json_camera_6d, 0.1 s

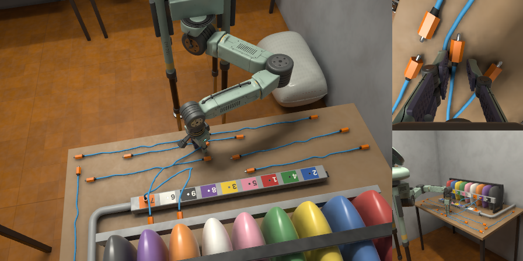R 21 65 1207, 13 47 87, 64 63 -44, 26. Base. Camera 1078, -5 -53 -85
{"arm": {"position": [0.021, 0.065, 1.207], "rotation": [0.759, -0.614, 0.219, 0.638, 0.631, -0.442], "gripper": 0.026}, "base": [0.000, 0.000, 0.000]}

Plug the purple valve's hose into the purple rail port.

{"arm": {"position": [0.027, 0.062, 1.209], "rotation": [0.758, -0.615, 0.215, 0.638, 0.631, -0.442], "gripper": 0.026}, "base": [0.000, 0.000, 0.000]}
